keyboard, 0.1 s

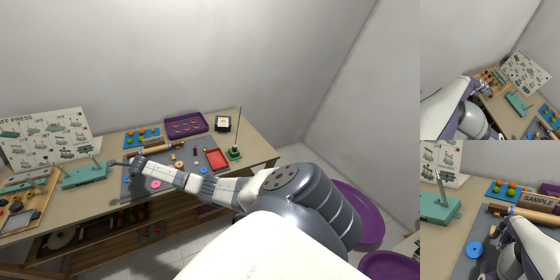R -410 660 462, -46 88 -11, -24 0 97, 30, tips 16 16 107, 16 78 107, 6 44 74, -10 40 66, -21 39 60. L -564 258 17, 17 58 80, 98 -18 -8, 96, tips 15 12 123, 21 -106 124, 4 -106 125, -13 -107 122, -28 -104 102. Base. Head -49 42. Camera 724, 0 67 74, 100 0 0

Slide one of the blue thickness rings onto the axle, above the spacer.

R> a6 f4 w2 x1
